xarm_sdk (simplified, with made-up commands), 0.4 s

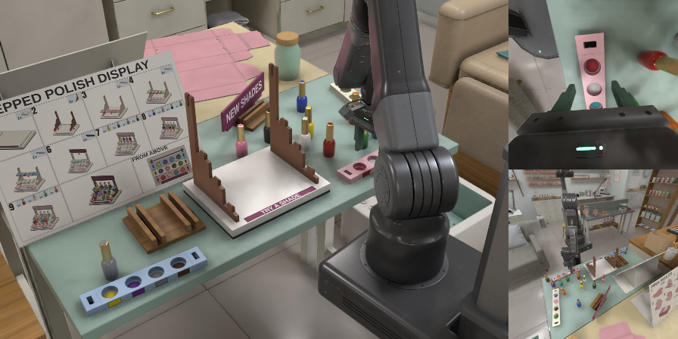R 372 -284 46, 0 0 -100, 100 -9 0, 68. Base. Camera -408 765 921, 62 -53 -58, -67 -74 -3
arm.set_servo_cartesian([371.8, -284.3, 46.0, -179.7, -0.1, 85.0])
arm.set_gripper_position(529)
base.move(0.0, 0.0, 0.0)

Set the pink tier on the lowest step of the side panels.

arm.set_servo_cartesian([371.9, -282.2, 46.2, -179.7, -0.1, 85.0])
base.move(-0.1, -0.1, 0.0)
